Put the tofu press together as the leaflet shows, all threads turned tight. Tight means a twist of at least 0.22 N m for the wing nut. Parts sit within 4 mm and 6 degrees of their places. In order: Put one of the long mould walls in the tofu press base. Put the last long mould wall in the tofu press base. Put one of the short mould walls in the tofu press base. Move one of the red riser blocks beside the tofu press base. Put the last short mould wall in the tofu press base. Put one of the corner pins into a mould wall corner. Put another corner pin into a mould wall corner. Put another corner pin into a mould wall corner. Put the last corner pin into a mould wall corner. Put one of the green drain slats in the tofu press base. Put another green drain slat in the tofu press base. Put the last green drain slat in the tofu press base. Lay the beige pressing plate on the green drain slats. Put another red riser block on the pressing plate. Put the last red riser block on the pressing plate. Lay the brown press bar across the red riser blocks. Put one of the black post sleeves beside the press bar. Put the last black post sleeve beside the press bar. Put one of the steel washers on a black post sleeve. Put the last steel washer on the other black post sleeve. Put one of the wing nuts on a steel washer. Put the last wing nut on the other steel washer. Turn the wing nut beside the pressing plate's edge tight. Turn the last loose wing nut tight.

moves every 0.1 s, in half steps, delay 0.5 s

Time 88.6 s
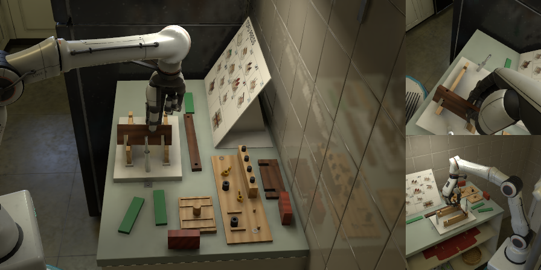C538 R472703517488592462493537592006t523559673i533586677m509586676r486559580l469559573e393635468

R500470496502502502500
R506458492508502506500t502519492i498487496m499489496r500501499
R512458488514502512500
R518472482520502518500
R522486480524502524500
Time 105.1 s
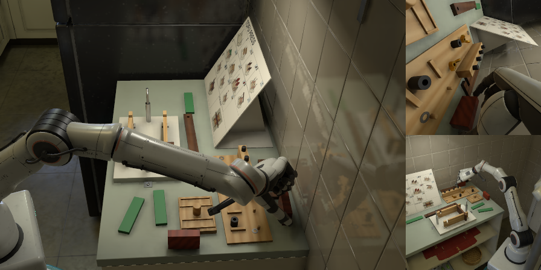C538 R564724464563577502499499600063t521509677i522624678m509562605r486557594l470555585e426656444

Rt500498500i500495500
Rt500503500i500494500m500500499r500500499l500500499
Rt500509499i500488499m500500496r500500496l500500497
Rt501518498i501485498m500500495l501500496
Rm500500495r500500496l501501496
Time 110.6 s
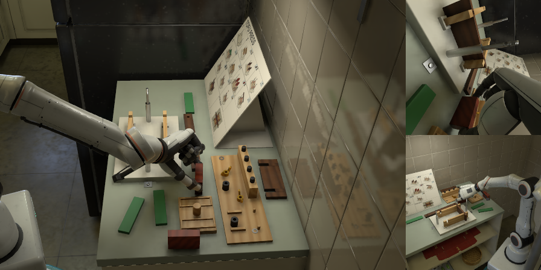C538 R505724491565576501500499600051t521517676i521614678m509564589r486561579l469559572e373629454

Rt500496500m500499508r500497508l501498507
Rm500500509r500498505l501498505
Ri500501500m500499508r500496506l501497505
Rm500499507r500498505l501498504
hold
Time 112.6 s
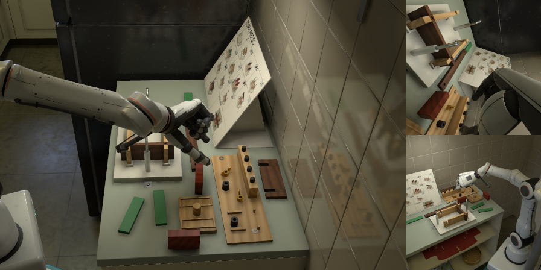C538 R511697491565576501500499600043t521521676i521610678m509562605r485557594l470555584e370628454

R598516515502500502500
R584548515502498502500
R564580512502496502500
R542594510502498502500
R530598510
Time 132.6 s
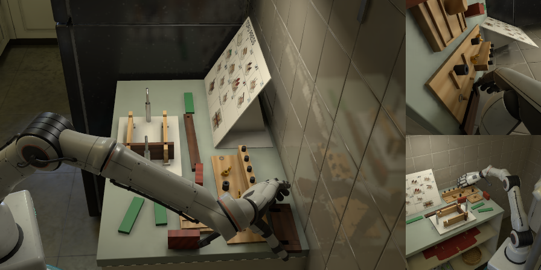C538 R560732451568573504499495600136t521476671i530657673m506657674r483657668l460654641e423655439

Rt500509503i500494502m500497501r500498500l500501500
Ri500492503
Ri500489504m500498501r500498500
Rt500504501
hold
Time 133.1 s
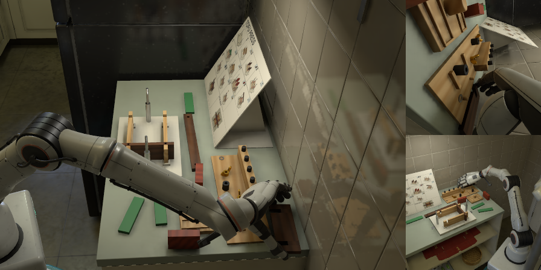C538 R560732451568573504499495600136t522477669i530654673m506653675r483651672l461646646e423655439

hold
R498500492500506500500
R496500482500514500500
R494500480500516500500
R496500482498516500500
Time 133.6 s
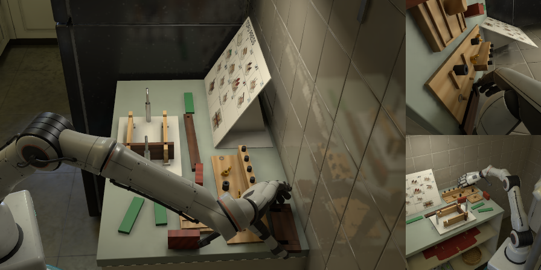C538 R560732451568573504499495600136t521480671i530657673m506650676r483648672l461647646e423655439

R496498484498516500500
R494500484500516500500
R494500484498518498500
R494500486498518498500
R492498490498516500500
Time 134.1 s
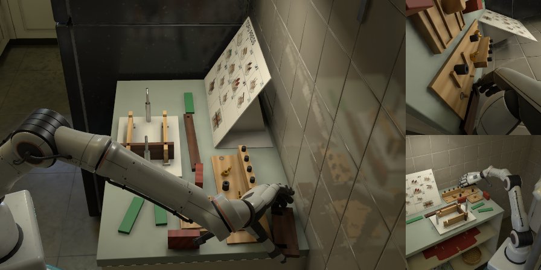C538 R559732448568573498508495600136t520480671i530657673m506650676r483648672l461647646e421653439

R492500490498516500500
R492500490500516500500
R490500492500518500500
R490500492498516500500t502505502i500489504l500499501
R492498494498514500500
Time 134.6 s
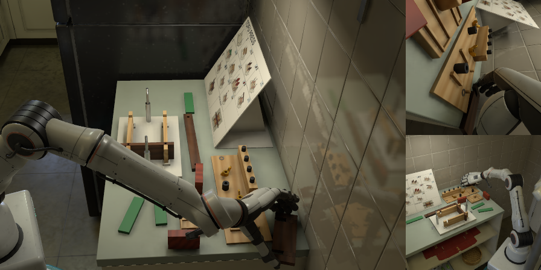C538 R559732443567573487524495597136t520480671i529657673m506650676r483648672l461647646e417649440

R494500496
hold
hold
R498500500
Rt502503500i500491503
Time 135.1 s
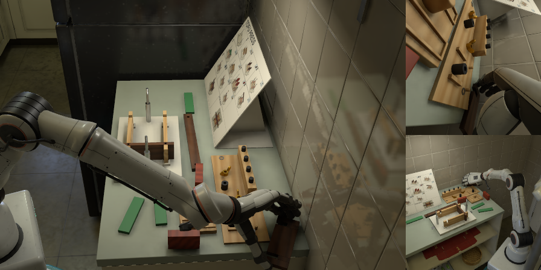C538 R557732440564573477539495592136t520480671i529657673m506650676r483648672l460646646e412645442

Rt500501500i500497501
Rt500499500i500501500m500501500r500501500
Rt500499499i500501499m500502499r500502500l500501499
Rt500498499i500501499m500503498r500503500l500502499
Rt500498498i500502498m500503498r500503499l500503498
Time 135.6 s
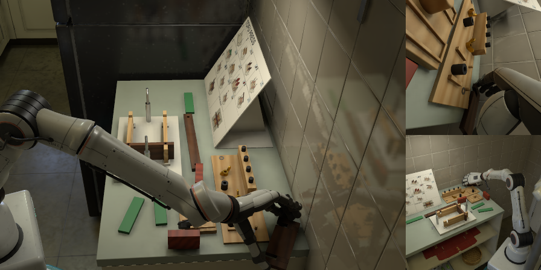C538 R557732440564573475541495591136t520480671i529657673m506650676r483648672l461646647e411644443

Rt500496497i501507495m500508495r500507496l500507495
Rt507487494i501511491m500514491r500511492l500515489
Rt502489495i501507493r500516489l500515489
Rt498494496i500503497m500508495r500509493
Rt497499498r500506496l499506495
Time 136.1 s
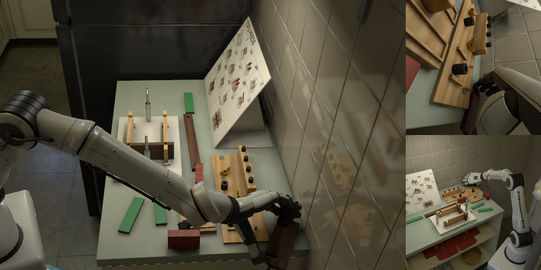C538 R556732440564573476541495591136t520477670i529659672m506652675r483651672l460647646e412644443

Ri500499501
R498496500
R498486500t502499500
R496474500
R490466500
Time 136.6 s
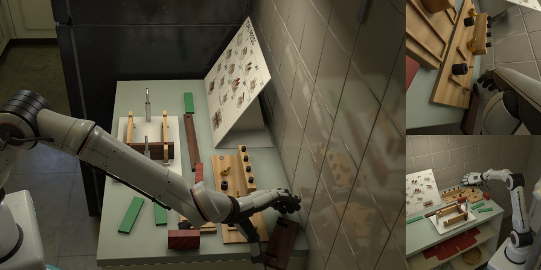C538 R557732440564573476540495591136t521465664i530669663m506667665r483667661l461662635e412644443

R484464500
R480464498
R480466498
R486480500
hold
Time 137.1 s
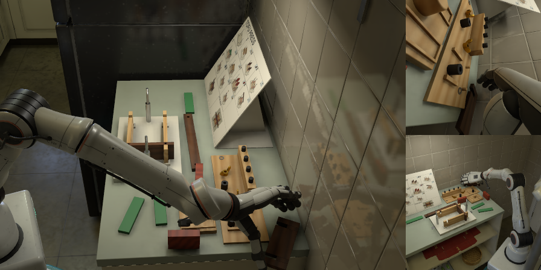C538 R556729440564573476540495591136t521465663i530668664m506668665r482668660l460665632e411644443

hold
hold
hold
hold
R500498498
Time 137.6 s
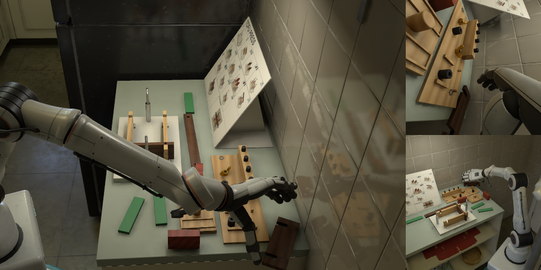C538 R552721440564573476540495591136t521465663i530668664m506668665r482668660l460665632e405640444

hold
hold
hold
hold
Rt500502501i501497502m500499501r500498500
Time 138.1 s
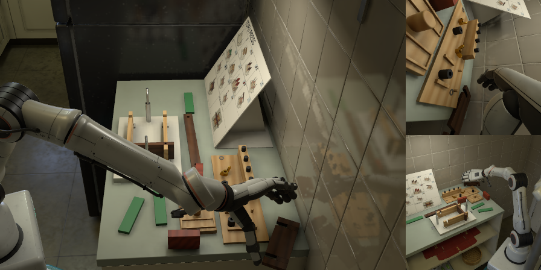C538 R552722440564573476540495591136t521465663i530668664m506668665r482668660l460665632e405640444

Rt500507506i502491508m501495505r499474504l500490508
Rt500514509i503487510m502488509r500415490l504445520
Rt502516510i503491507m503484511r502399454l509401494
Rt501512506i502487506m502487508r503428434l510408448
Ri501492504r503475453l506453437
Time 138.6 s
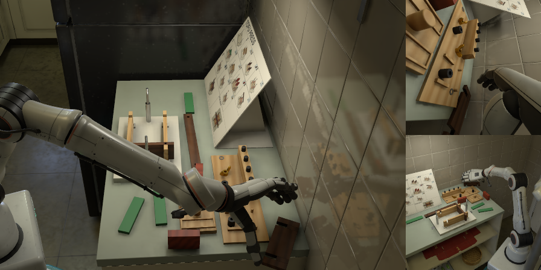C538 R553722439564573476541495591136t521465664i530667665m506668665r483668660l460665632e406640444

Rt499503501m500497501r501496483l501491462
Rr501500497l500501488
R498496500r500500497
R498488500l501500498
R498478500r500500497l501500498
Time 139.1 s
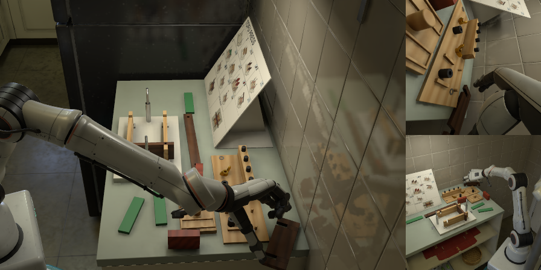C538 R553722439564573475541495591136t522482675i534651676m509651678r484558608l469556609e406640444

R498474500r500500497
R498478498r500500497
R498486500r500500497
R498494500
hold
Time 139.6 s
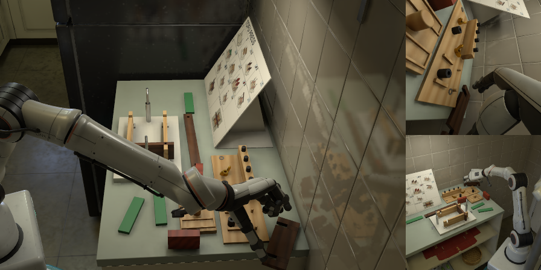C538 R553720439564573476540495591136t522484675i534647677m509649678r486557598l470555586e405640444

hold
R498492500
R498480500e500482500
R498462500e500464500
R498452500e500456500
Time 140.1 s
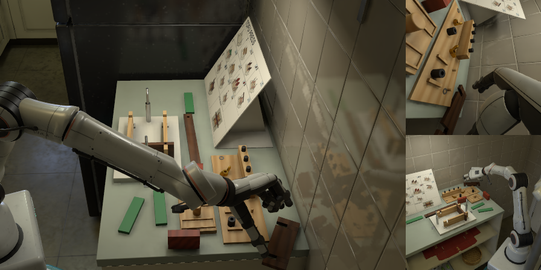C538 R553717439564573476541495591136t521484675i534647677m509649678r486557594l470555584e405640444

R496450500e498458500
R496454500e498460500
R498466500e502462500
R498484500e504476500
R498496500
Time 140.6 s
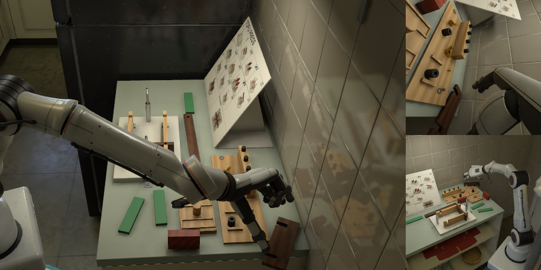C538 R553711439564573475541495591136t521484675i534647677m509649678r486557594l470555584e404636444

hold
hold
hold
hold
B502507500
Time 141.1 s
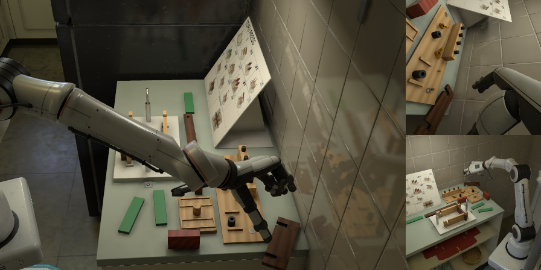C538 R553703439564573476541495591136t521484675i534647677m509649678r486557594l470555584e404626444

B507519500
B512533501
B515545501
B517552501
B519554501
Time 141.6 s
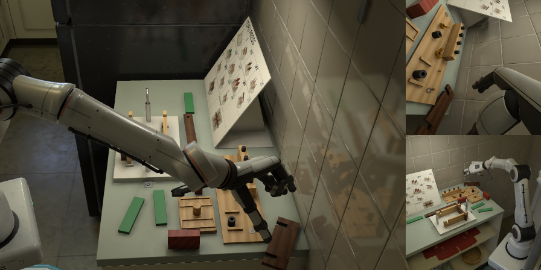C538 R553703439564573476541495591136t521484675i534647677m509649678r486557594l470555584e404626445

B518552501
B516546501
B512536501
B508523501
B503510500
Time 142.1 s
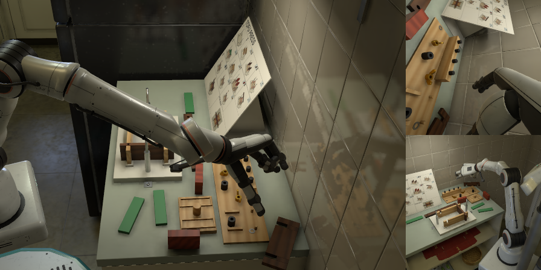C538 R550703463564573476540495591136t521484675i534647677m509649678r486557594l470555584e402626464

hold
hold
hold
hold
hold
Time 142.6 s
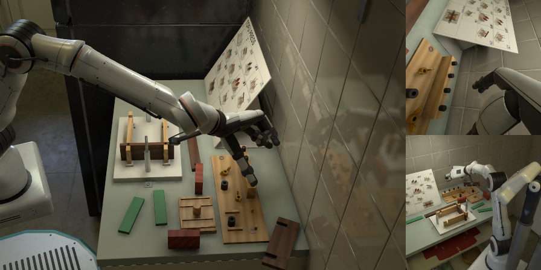C538 R548703485564573475540496591136t521484675i534647677m509649678r486557594l470555584e400626488

hold
hold
R498498494502508504500t500505501i500494500m500494500
R498500486504516508500t500511502i500488501m500489500
R500502478506522510500t500512501i500488500m500488500
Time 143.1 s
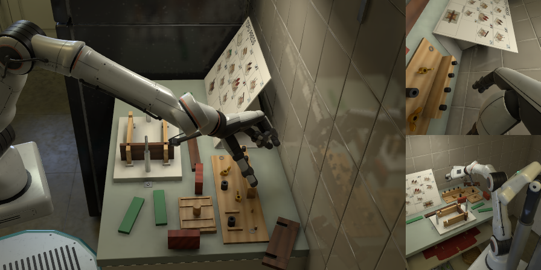C538 R549703484564573476540495592136t521484675i534647677m509649678r486557594l470555584e400626488

R500504472506528512500t500512500i500489500m500488500
R502504468508534514500t500510500i500489500m500488500
R502504470510534514500t500511500i500489500m500488500
R502504468510534512500t500512500i500489500m500488500
R500504468510534512500t500510500i500489500m500488500
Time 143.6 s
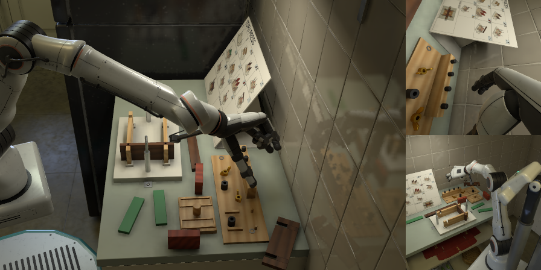C538 R548704482559576473547495588125t522493677i534637678m509641678r486557594l470555584e400626488

R500502466510534510500t500510500i500496500m500490500
R500504466512534510500t500502500i500495500m500495500
R500504466512534510500t500503500m500497500
R500504466512534508500t500503500
R500504466514534508500
